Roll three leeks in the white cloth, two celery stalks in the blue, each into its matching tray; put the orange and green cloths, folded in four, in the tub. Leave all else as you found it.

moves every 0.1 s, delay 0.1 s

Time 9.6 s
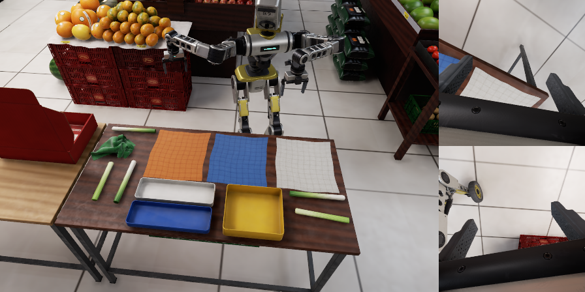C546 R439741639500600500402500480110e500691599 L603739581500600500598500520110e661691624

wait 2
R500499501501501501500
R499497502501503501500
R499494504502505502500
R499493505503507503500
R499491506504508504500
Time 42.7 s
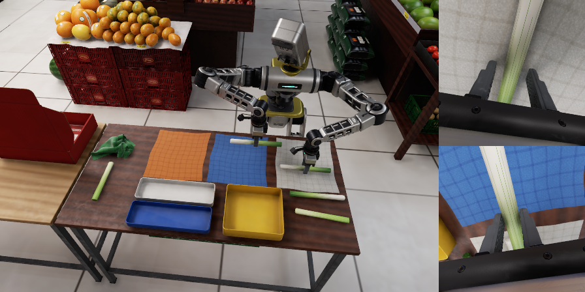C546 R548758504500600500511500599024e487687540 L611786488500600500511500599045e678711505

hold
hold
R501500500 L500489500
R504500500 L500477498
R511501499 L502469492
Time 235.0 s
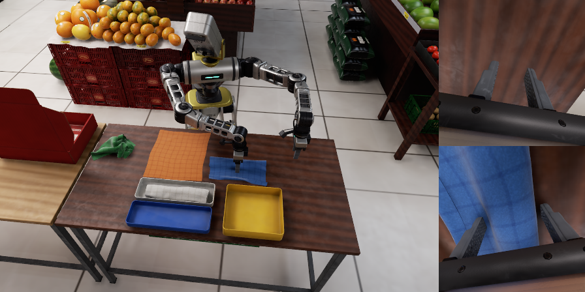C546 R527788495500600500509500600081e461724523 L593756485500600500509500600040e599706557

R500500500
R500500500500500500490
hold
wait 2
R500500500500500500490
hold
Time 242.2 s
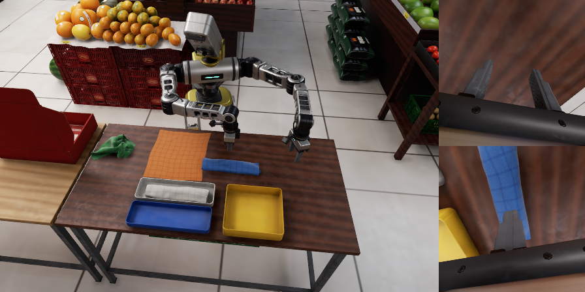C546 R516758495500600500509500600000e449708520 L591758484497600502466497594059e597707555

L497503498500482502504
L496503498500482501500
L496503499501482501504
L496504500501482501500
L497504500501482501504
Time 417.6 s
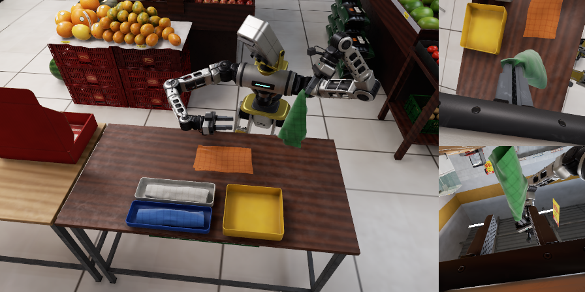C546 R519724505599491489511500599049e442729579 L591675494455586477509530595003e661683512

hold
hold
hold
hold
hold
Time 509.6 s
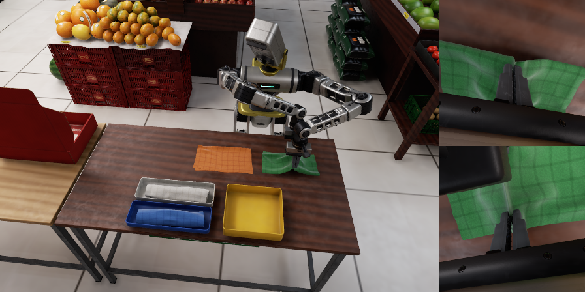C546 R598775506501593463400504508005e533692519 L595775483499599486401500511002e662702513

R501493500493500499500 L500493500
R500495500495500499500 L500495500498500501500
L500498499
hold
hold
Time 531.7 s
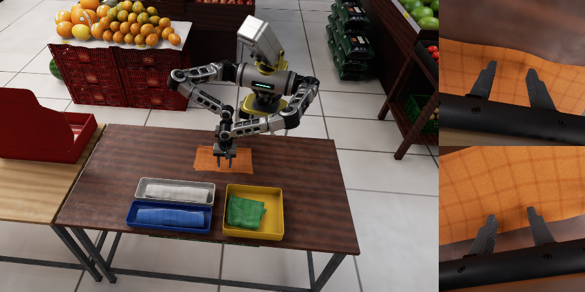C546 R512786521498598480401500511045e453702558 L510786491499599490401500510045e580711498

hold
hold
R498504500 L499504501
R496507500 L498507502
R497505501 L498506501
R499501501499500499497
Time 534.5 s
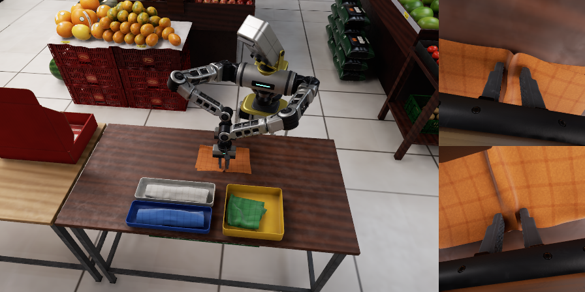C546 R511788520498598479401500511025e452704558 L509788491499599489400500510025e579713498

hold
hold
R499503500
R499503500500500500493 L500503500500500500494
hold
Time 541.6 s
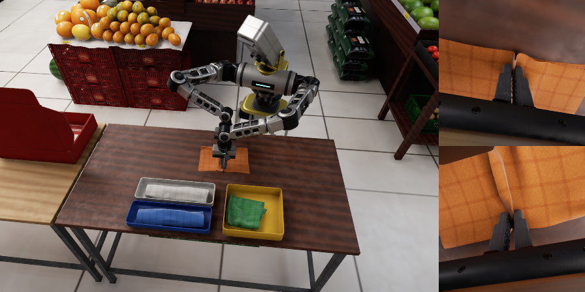C546 R511788520498598479401500511008e452704558 L509788492499599490401500510004e579713498

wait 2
R500500500500500500500
hold
R500501500
hold
R500501500501500500505
hold
R500501500500500500500
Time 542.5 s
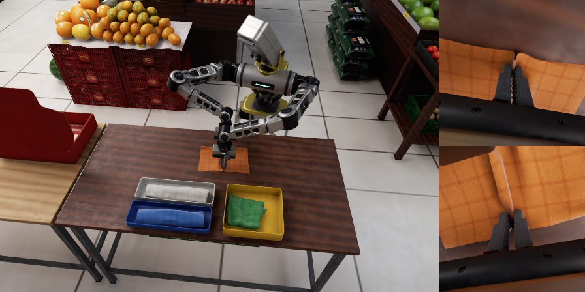C546 R511788520498598479401500511013e452704558 L509788492499599490401500510004e579713498

hold
hold
R500501500500500500494
R500501500500500500494
hold
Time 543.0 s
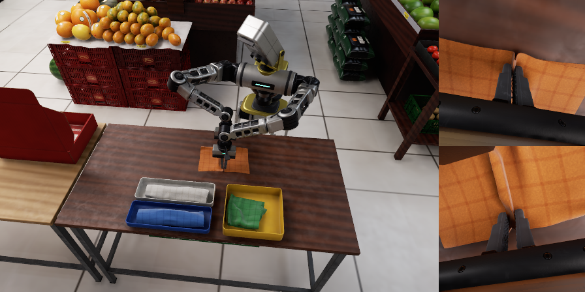C546 R511788520497598478401500511005e452704558 L509788492499599490401500510004e579713498

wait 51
R500499500 L501500499
R500496501501499499500 L501496498
R500491500 L500491498499500500500
R500487499 L500486498
R500486499 L500485498
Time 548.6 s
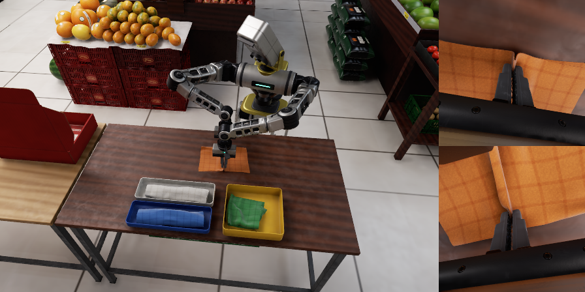C546 R511784520498598479401501510005e452702559 L510784491499599489401500510004e580711498

R499486499 L500486498
R499487499 L500486498499501500500
R500487499 L500486498
R501486498 L500486499
R500487499 L500487499
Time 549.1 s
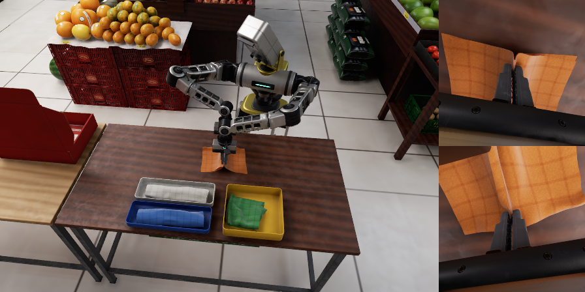C546 R511777519498598479401501510005e451699561 L510777490499599488401500511004e581707498

R499488499 L499488499
R500489499 L499489499
R500492499499500500500 L500492499499500500500
R500494499 L500494499
hold
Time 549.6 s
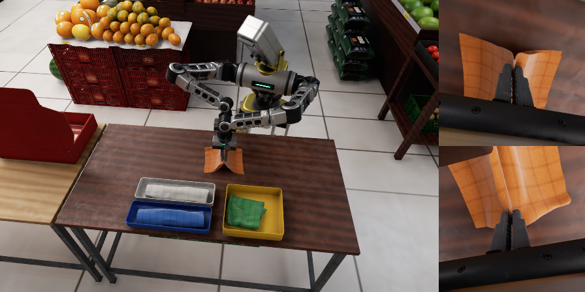C546 R511771519498598478400501510005e451696563 L510771490499599488401500511004e581704498

hold
L500500500
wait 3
R500499500 L500499500
R500492500 L500492500
R500484500 L500484499499500500500
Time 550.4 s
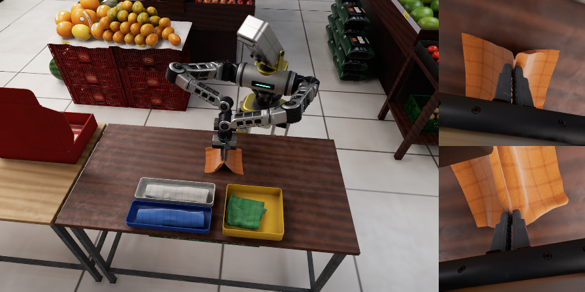C546 R511770518498598478401501510005e451695563 L509769490499599488401500511004e581703498

R500476499e502485506 L500477499
R500471498499500501500 L500472499499499500500
R501470497 L500470498498499500500
R501470496499500500500 L500470497498500500500
R502470494 L501470495498500501500
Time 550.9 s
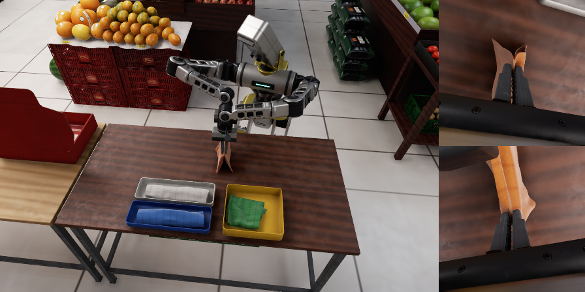C546 R511756517498597477401500510005e452689566 L510756489499599485400500510004e582697499

R504471493499500500500 L503471493498500501500
R507473490498500499500 L507473490498500501500
R510475487 L509475487498501502500
R513478484499499499500e513488491 L512478484498501502500
R515481481498499499500e514489489 L514480481498500501500
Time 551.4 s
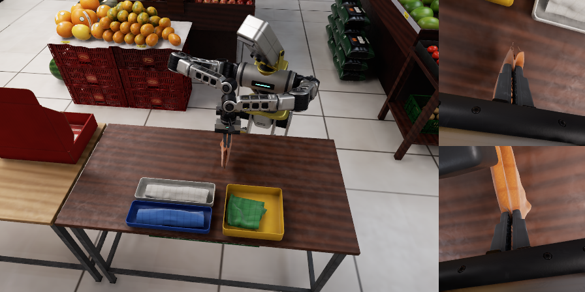C546 R516740511499597474400502509005e456682565 L514740483496598481401498511004e588688500

R516486479498500499500e515492486 L515486479498500501500
R517491477498500499500e516495483 L516491477497500502500
R518495475497500499500e516497482 L517495475497500502500
R518496475497499499500e517498482 L517495474497501501500
R517497474498499499500e518499482 L516497474497501501500
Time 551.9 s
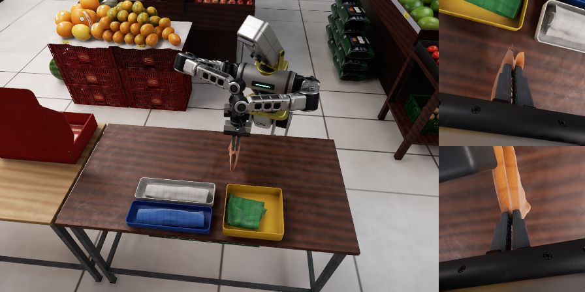C546 R524735500501596470400504509005e463679558 L522735472493597477401495511004e595687497

R517498474498500499500 L517498474497500501500
R517498475497500499500 L517498474
R517498475 L516498474498500501500
R516498474498500500500 L515498474497500501500
R517499473497500499500 L515499474497500501500
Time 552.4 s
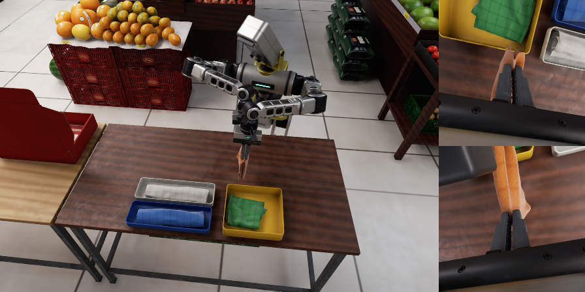C546 R533734485502594467400505508005e474679548 L531734457491596473401494512004e603688495

R516500473497499499500 L515499473497500501500
R515500473497499499500 L515500473497500501500
R514500473 L514500472497500501500
R513501472498500499500 L513501472497501501500
R513502472497499498500 L513502472497500501500
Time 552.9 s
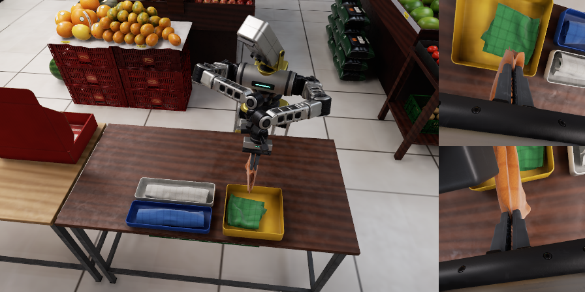C546 R543734469504593463401507507005e487683538 L539733441489594468401493513004e608691493

R513502472497499498500 L513502471497500501500
R512503472497499499500 L512503471496500501500
R512504472497499499500 L511504472496500501500
R511504472497500499500 L511504472497500500500
R510504472497500498500 L510504472497500500500
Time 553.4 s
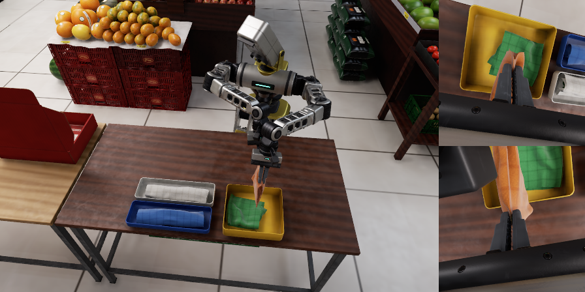C546 R549736453507591459401510505005e500690532 L546735425488592463401493513004e607694492

R509505474 L509505474497500501500
R508504477498499499500 L508504477497500501500
R506503483 L506503482497500501500
R503503488498500500500 L504502487
R502501494
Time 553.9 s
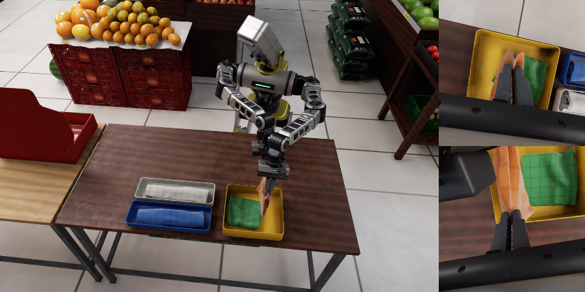C546 R553738442509589456401512504005e512696528 L550737414487590459401492513004e603698491

R500500498
hold
L500500499
hold
hold
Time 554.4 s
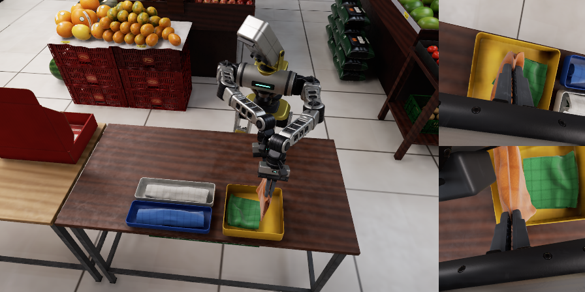C546 R553738442509589456401512504005e513697528 L550738414487590459401492513004e603698492

hold
hold
hold
hold
hold
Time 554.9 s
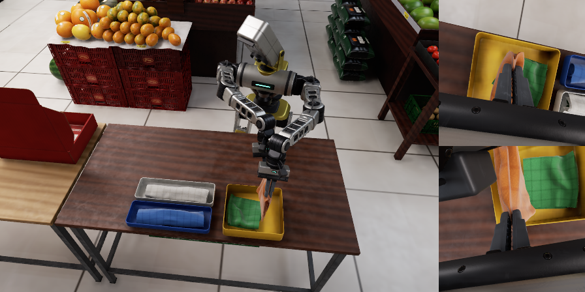C546 R553738442509589456401512504005e513697528 L550738414487590459401492513004e603698492

hold
hold
hold
R504502498500499499500 L503502498499500499500
R507505496499499498500 L507505496498499498500
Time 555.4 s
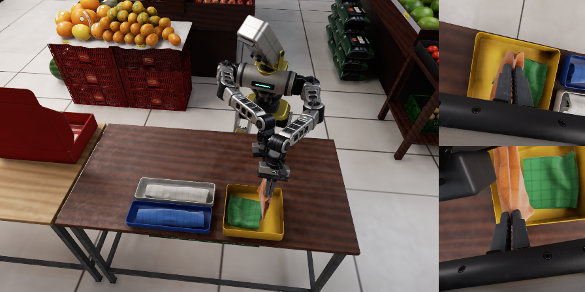C546 R554738441509589455401512504005e514697528 L551738413488590458401493513004e603698491

R510508495498499497500 L510509494498499497500
R511510494498498497500 L510511494498499496500
R511511494498498497500 L511512494498498496500
R512512495498498497500 L511512494498498496500
R512512496497498496500 L511513495498498496500
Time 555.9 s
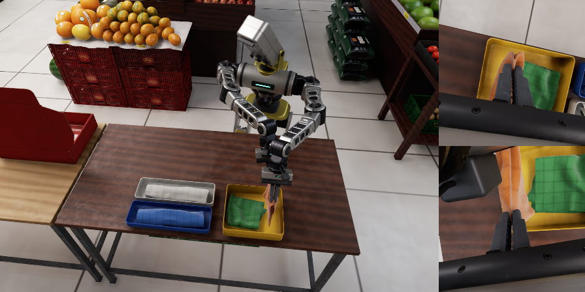C546 R559743438515587453402517501005e516701527 L556743410494589455401499511004e605700491

R511512498498499496500 L511513496498498495500
R510512499498499497500 L511514497498498495500
R511513499498498497500 L510514498498497496500
R509514499499498497500 L509514499498497496500
R508514500499498497500 L508513499498498495500
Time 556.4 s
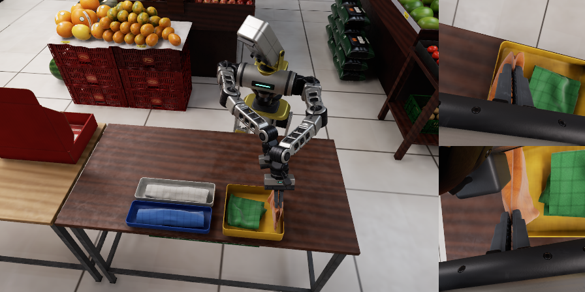C546 R565750437522584450403523497005e516705527 L562750409504588452400508506004e607702490

R503513500 L503513499498498496500
R497512501499499499500 L497512500498499498500
R490509502499500500500 L490509501
R485505502499501501500 L485505501499501501500
R483503502499501502500 L483504501499501502500
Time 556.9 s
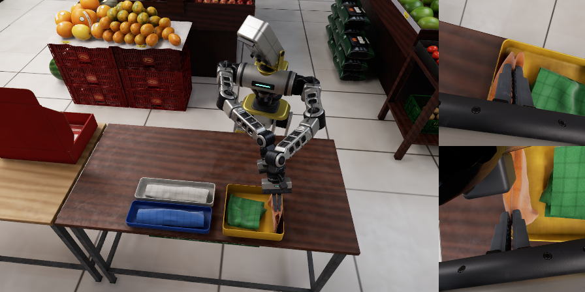C546 R563756437524582449403525495005e512708526 L560756409509586450401512504004e605705490

R483504503499501503500 L483504501499501503500
R483504503500502504500 L483504502499502504500
R483504502500503504500 L483504502499502504500
R484505502500503504500e492492503 L483505501499502504500
R483506502500502504500e493492502 L483507501499502504500
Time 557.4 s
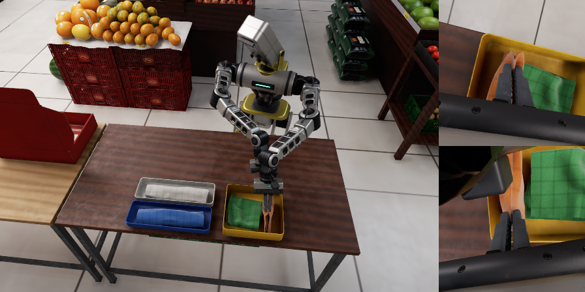C546 R553759438516583447402518499005e504706527 L550759410501586449400505507004e599708491

R484507502500502504500e493497501 L484508501499503504500
R485508502500503504500e494501500 L484509501499504505500
R485510502500503505500e495501501 L485509501499503506500
R486511502500502504500e495500501 L487511501499503506500
R489510502500502503500 L488511501499503505500
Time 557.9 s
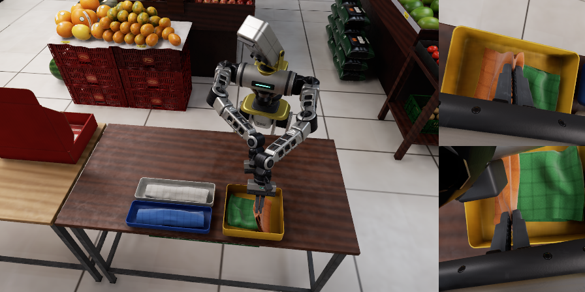C546 R545764439507584446401510504005e501705527 L542764411490585448401496513004e598711490

R491509501500502503500 L490509501499502504500
R493507501500501503500 L492507501499502503500
R495505501500501502500 L495506501499502502500
R497503501 L498503500
hold
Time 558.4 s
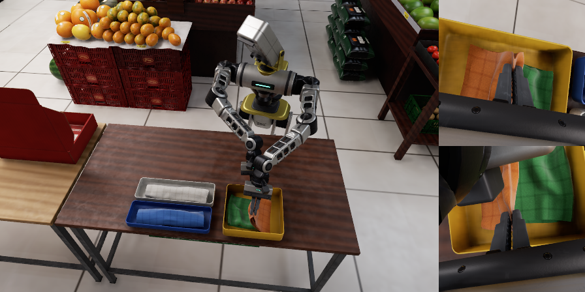C546 R541768440502584446400506506005e500706527 L538768412484583447402492516004e599713490

hold
hold
R496502501500501501500 L496503500500501501500
R493505501499502502500 L492506501500501503500
R490508502499502503500 L489509501499502504500
R488510502500502504500 L488511501499503504500
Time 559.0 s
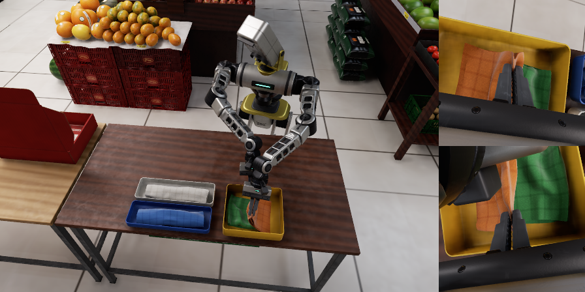C546 R539769440499583445400504508005e500706528 L536769412481583447402489517004e598714490

R487512502500502504500 L488512502500503504500
R487512502499503504500 L488512502500502505500
R487512502499503504500 L488512501499503506500
R489512502500503505500 L488512500499504506500
R490512502500503505500 L490512501500504506500
